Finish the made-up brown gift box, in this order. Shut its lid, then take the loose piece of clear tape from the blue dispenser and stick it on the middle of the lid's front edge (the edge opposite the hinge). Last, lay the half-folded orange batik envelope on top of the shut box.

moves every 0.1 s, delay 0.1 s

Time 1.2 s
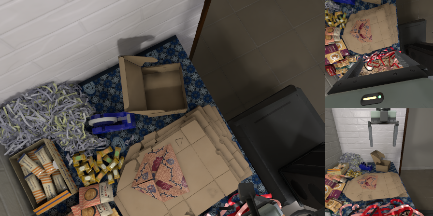C580 R545659216501600500587500550110e568592226

hold
R498500504501500500500
R494500509503501500500
R487500519505503501500
R479499529507504502500
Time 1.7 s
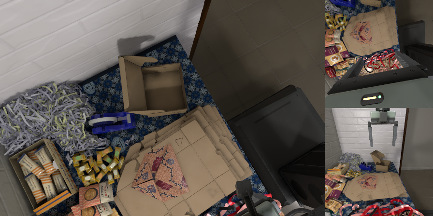C580 R542659220500600504588498548110e565592228

R474498536509504502500
R472497540510504502500
R472496541511505502500
R472495541511505502500
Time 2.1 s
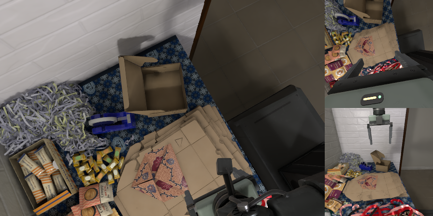C580 R530658237498598518591494541110e555592233

R471494541511505503500
R471493541511505503500
R472491541511504503500
R472490541511504504500
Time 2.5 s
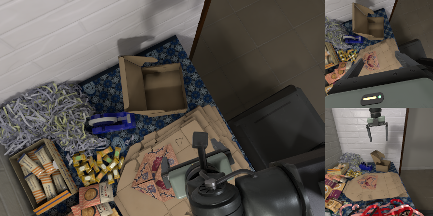C580 R516655258496593536594492532110e544592240

R472489540511504504500
R471489540511504504500
R471488540511504504500
R472487540511504504500
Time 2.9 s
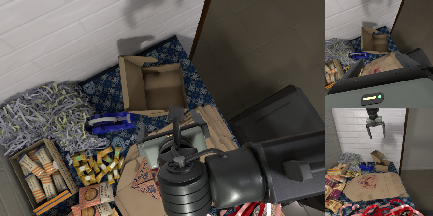C580 R503650275494586550597492525110e533592246

R472486540511504505500
R472485540511504505500
R473484539511504505500
R473484539510503505500
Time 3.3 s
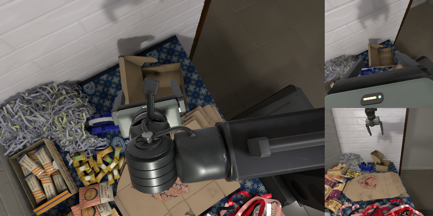C580 R491644293492577563598496517110e522592254

R473484537510503505500
R475484535510503504500
R480486527508502503500
R487490519505501503500
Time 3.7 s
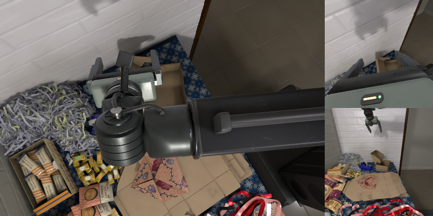C580 R482639306492569572599499513110e512592260

R493494510503500502500
R498497503
hold
R500499500
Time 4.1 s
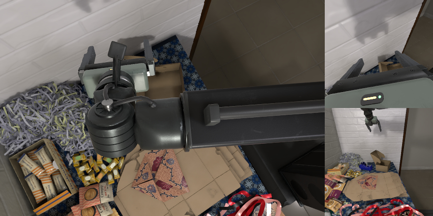C580 R480637308490567574599500513110e511592262

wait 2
R500500500
R500503500
R500507500e500507500
R500512500e500512499
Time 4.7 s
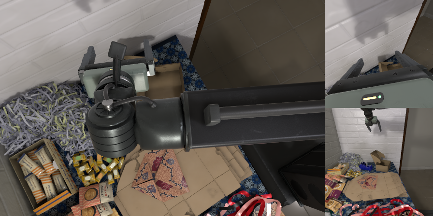C580 R480639309490567574599500513110e511594262

R500516500e500517499
R500521500e500519500
R500524500e500521501
R500528500e499522503
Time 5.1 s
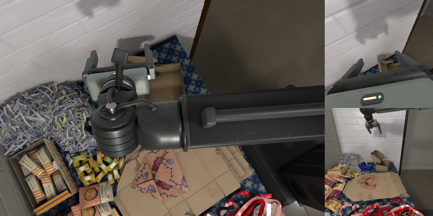C580 R480647309490567573599500513110e511602262

R500527500e499521502
R500525500e500521501
R500524500e500521500
R500524500e500521500
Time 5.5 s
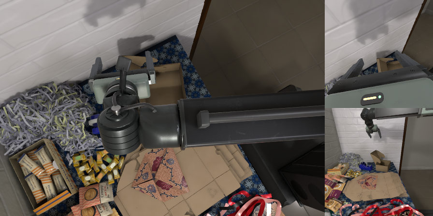C580 R480658309490568572599500513110e511612262

R500525500e500521501
R500525500e500521501
R500525500e500521500
R500524500e500521500
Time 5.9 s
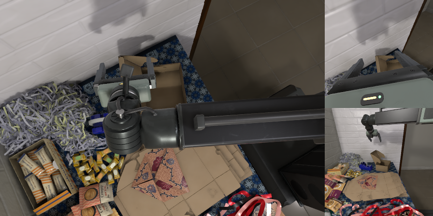C580 R480668309491568572599500513110e511622263

R501524500e500521500
R501524500e500521500
R500525500e499521500
R499524499e499521500
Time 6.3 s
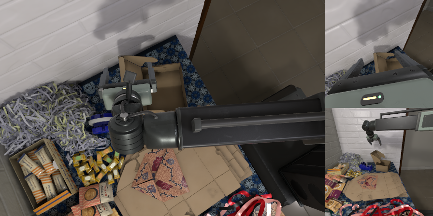C580 R480677309490568572599500513110e511632263

R500524500e499521500
R500524500e500521500
R500524500e500521501
R500524500e500521500
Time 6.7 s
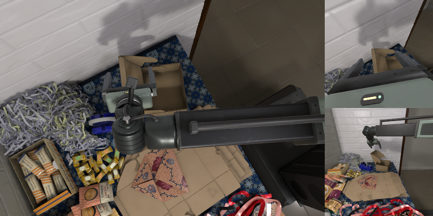C580 R480687309490568572599500513110e511642262

R500524500e500521500
R500523500e500521500
R500519500e500521498
R500514500e500517497
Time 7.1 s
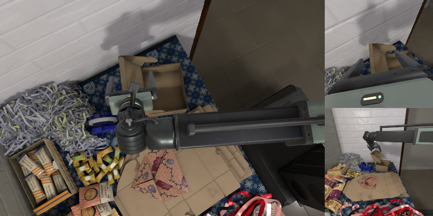C580 R480696309490568573599500513110e511652262

R500509500e500510499
hold
hold
hold
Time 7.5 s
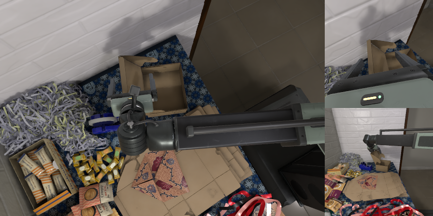C580 R480699309490567574599500513110e511655262

hold
R505500500500500500485
R511500501
R519500501
R525500502
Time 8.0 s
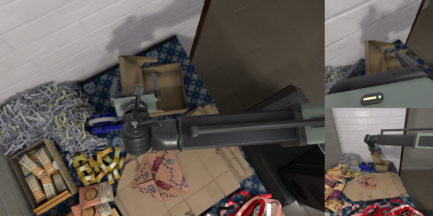C580 R485700309490567573599500513095e516654262

R530500502
R531500502
R532500502500501500500
R532500503
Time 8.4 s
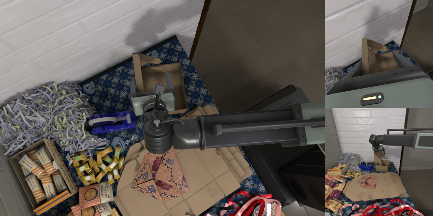C580 R498700310490567573599500513095e530655263

R530500503
R527500502
R521500501
R513500501
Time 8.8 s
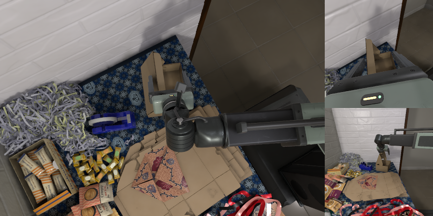C580 R510700311490567573599500513095e541655264

R506500500
hold
hold
hold
R500502500
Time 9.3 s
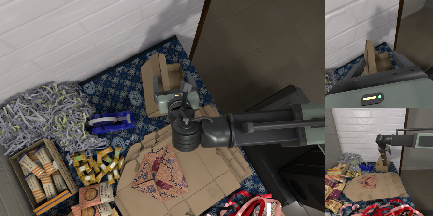C580 R511700311491567574599500513095e543655264

R500508500e500509500
R500516500e500516500
R500523500e499520502
R500528501e499522503
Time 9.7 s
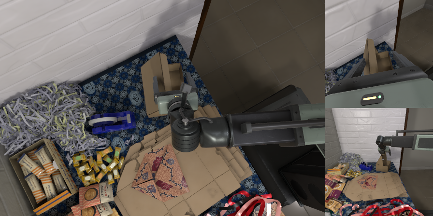C580 R512706311491567573599500512095e543661264

R500527501e499522503
R500525500e499521501
R500524499e500521500
R500519500e500521498
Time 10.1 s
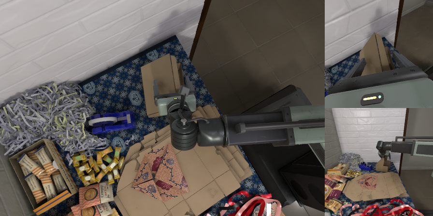C580 R511717311491568572599500513095e543671265

R500511500e500515497
hold
hold
hold
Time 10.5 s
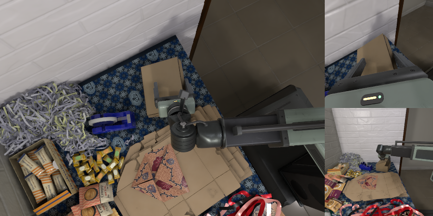C580 R511719311490567574599500513095e543674264

hold
R500500500500499500497
R500500501
hold
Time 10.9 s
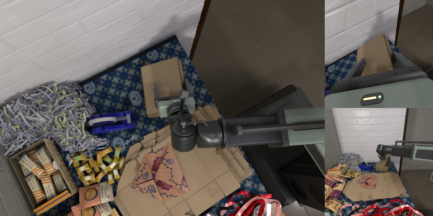C580 R512719311490567573599500513095e543674264

R500501500
R501501500499500499497
R500501500
R500502500499500499497
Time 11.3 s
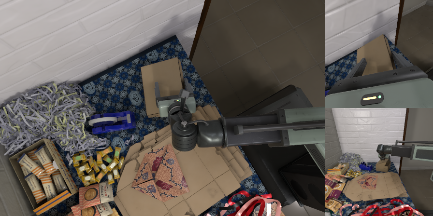C580 R512720311490567573599501513090e543674264

hold
R500502500499500499497
hold
R500502500499500499497
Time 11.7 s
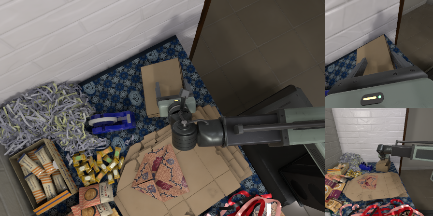C580 R512720311490568572599501513082e543674265

R500502500
R500503501498500499497
R499504501498500499500
R499505501497500499497
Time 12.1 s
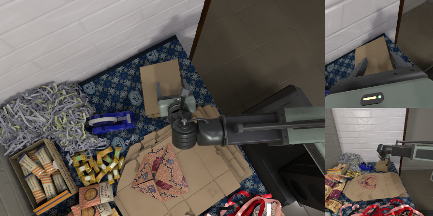C580 R512721311490570571599501513080e543674266

R500506500497500499500
R500505500497500499500
R500504501498500499522
R500504500498500499500
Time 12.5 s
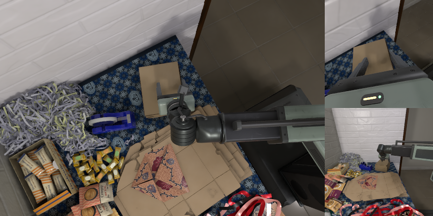C580 R512724311491573567599500513077e543674268

R500503500498500500500
R500503500498500500500
hold
R500502500
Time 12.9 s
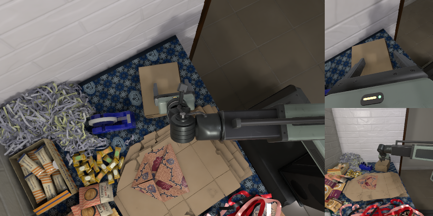C580 R512725311491575566599500513099e542674269

R500502500499500500500
hold
hold
hold
R500497500501500500461
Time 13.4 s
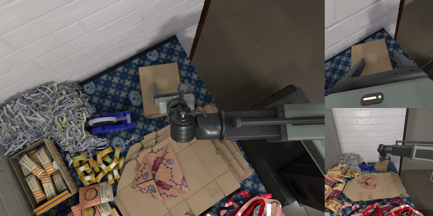C580 R512725311491575565599501513099e543675269

R499493499504500500460
R496490497506497500460
R493489496507494499500
R491491494506490498460
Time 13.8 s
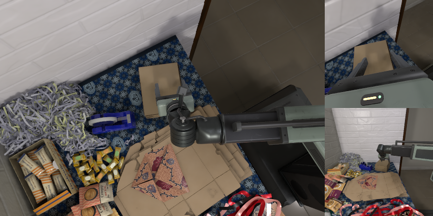C580 R510721310488570570598499518059e543674265

R489495492503486498467
R487498491502483498500
R487499491501483499500
R487499490501483500500
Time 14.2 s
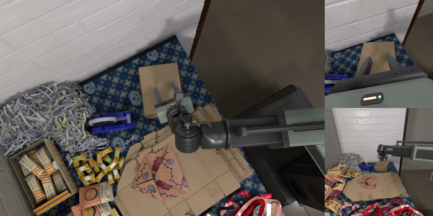C580 R504720306472568567590495543026e547674263

R487499490500482500500
R487500491500482501500
R488500491499482502500
R488499490498482503500
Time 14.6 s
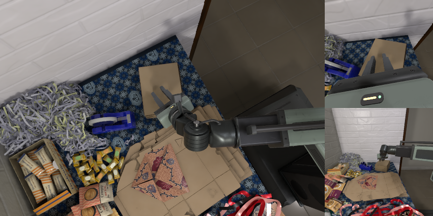C580 R499720302456568558577496563026e553674265

R488499490498483503500
R488500490498483502500
R489500490498482502500
R489499489497482503500
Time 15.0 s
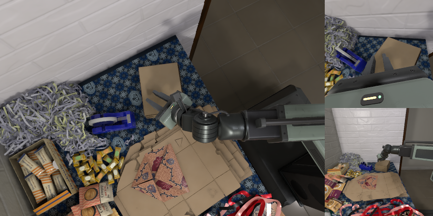C580 R493720297438568539555501584026e559674271

R489499489497483502500
R490500489497483502500
R490499489498482501500
R490499490499482501500
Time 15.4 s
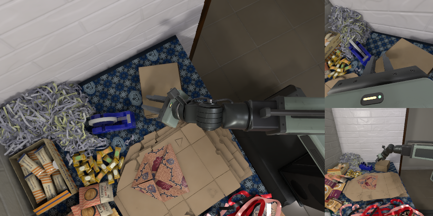C580 R488720292429568519530505595026e561674278

R489499489499483501500
R489499489500483500500
R489500489501482500500
R490499489502482500500
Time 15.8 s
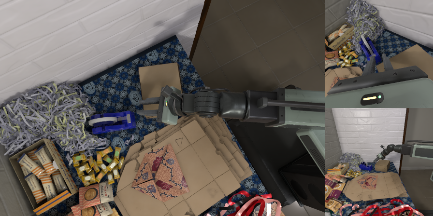C580 R483720287426567500504505600026e558674284

R490500488503483500500
R487502489503485499500
R484504491503488498500
R481508493503493496500
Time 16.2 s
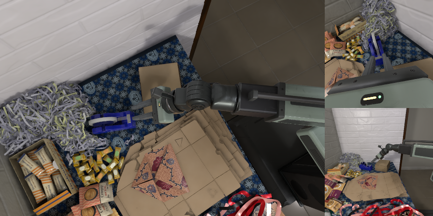C580 R478720283428569488485501599026e551674288

R479510495502497494500
R483509497501499495500
R489506498501499496500
R495503499
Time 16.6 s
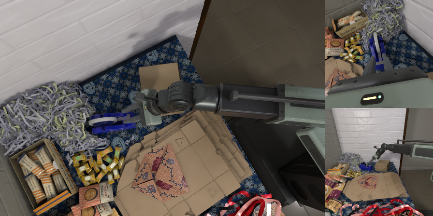C580 R471724281434574488482500598026e540674287

hold
hold
R499503500500501498500
R497506500500501496500
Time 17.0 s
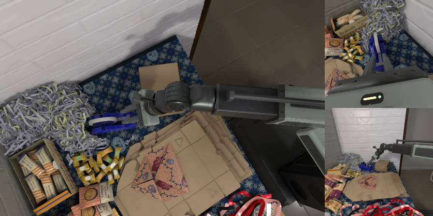C580 R470725281436576488482500598026e538674287

R495510499501500494500
R494513499502500491497
R495513500502500491500
R497511500501500492500
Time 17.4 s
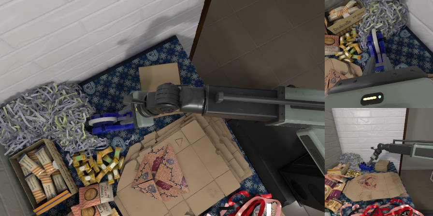C580 R468730281444583490482500598026e530674286

R498508500501500494496
R498505499501500496497
hold
R500501500500500500497
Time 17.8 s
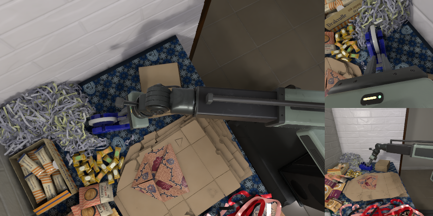C580 R467732280450586491482500598016e526674285

hold
R500500501500500500497
hold
R500499500500500500497
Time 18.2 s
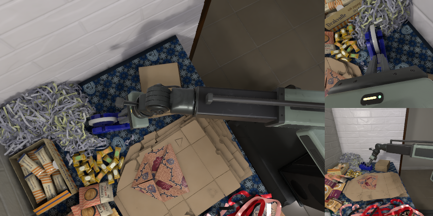C580 R467732281450586491482500598012e526675285

hold
hold
R501497500499500502500
R501493500499500504500
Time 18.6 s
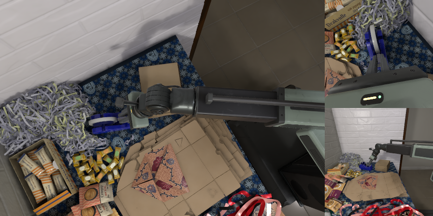C580 R467732281448585490482500598012e527675286

R504488500499500508500
R507483501498500512500
R513479503497501514500
R516478504497503514500
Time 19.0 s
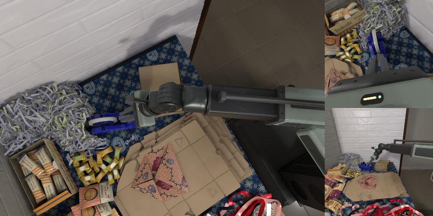C580 R471725281436576489483500599012e539674287

R517482506497506511500
R516488508496510507500
R514494510496514504500
R513498511497516501500
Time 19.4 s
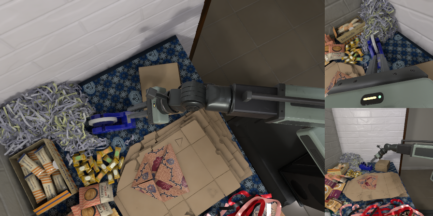C580 R478720285426567495498504600012e552675286

R512500511498517500500
R512500511499517499500
R512500511500517499500
R512501512500518500500
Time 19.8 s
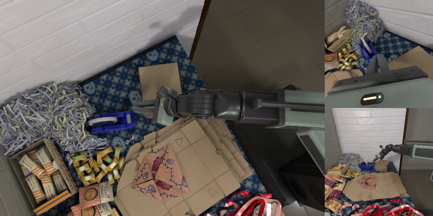C580 R484720291428568516527506596012e557674280

R513501511501518499500
R512501511502518499500
R512500511503518499500
R512501511503518498500
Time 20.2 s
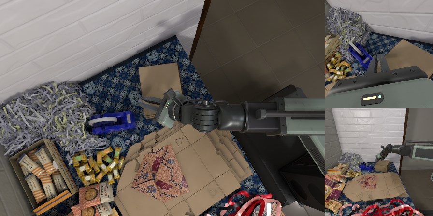C580 R489720295435568534549503587012e557675273

R513500510502518498500
R513500510502517497500
R513500510502517497500
R513500510502518498500
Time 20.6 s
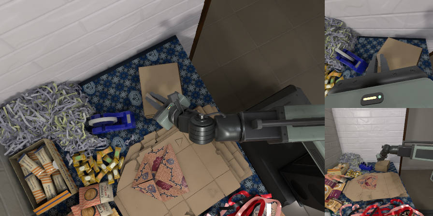C580 R495720299449568552570499571012e554674267

R514501510502518498500
R514501510502518498500
R514500510501518498500
R515500510500518499500
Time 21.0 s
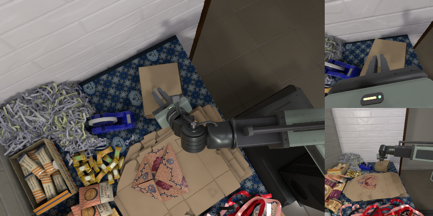C580 R502720305469568567589495546012e548675263

R515501510499517500500
R515500510499517501500
R514500509499517502500
R513500508499515503500
